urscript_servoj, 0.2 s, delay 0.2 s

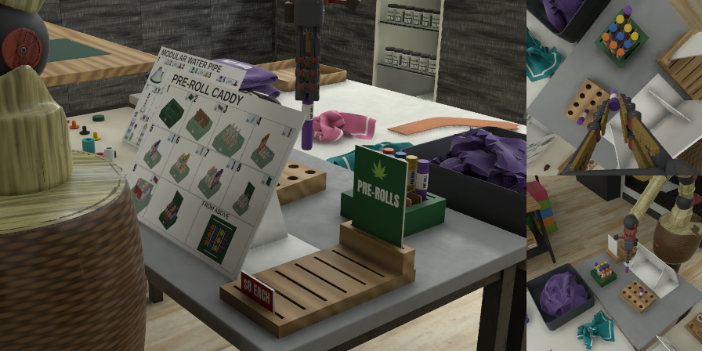R joints -22 22 23 83 0 51 -127, 614 237 251, 0 0 -100, -53 -85 0, 20. Torso joints 330. Base. Camera -61 -1024 598, 39 85 -35, 91 -42 0
servoj([-0.3817, 0.3925, 0.4005, 1.4452, 0.0058, 0.8988, -2.2101])
rq_move(216)
set_torso([0.330])
set_base([0.000, 0.000, 0.0000])

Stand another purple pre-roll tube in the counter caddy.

servoj([-0.2421, 0.4609, 0.3562, 1.3439, -0.0069, 0.9657, -2.3424])
rq_move(227)
set_base([0.000, 0.000, 0.0001])
